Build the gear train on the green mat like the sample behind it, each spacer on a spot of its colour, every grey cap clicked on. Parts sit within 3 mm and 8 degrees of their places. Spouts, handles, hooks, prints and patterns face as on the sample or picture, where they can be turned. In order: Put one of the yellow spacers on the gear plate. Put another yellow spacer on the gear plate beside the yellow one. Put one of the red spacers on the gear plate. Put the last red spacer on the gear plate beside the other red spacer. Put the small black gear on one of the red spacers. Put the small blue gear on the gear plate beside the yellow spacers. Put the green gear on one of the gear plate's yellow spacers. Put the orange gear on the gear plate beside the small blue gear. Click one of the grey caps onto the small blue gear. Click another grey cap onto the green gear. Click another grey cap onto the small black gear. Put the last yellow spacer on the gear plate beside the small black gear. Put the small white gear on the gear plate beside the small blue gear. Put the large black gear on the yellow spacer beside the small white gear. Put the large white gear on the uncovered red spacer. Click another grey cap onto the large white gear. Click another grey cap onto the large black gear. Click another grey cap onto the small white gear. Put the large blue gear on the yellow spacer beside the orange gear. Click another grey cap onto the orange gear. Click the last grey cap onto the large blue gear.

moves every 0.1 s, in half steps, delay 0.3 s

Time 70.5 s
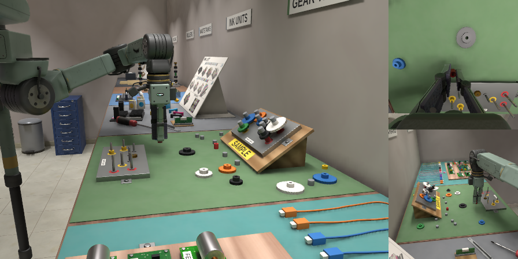C513 R474552470500600500521500402010e435499549

R471468400e553480425
R473470401e557496420
R476484413e548500428
R483502437
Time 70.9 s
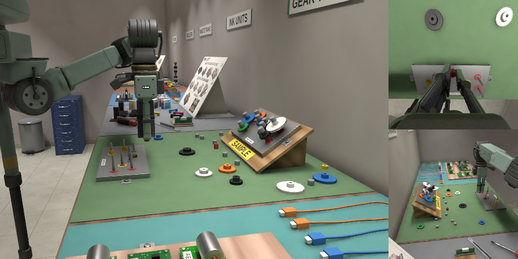C513 R467546448500600500521500402010e446492533

R490512467
R497516488
hold
hold
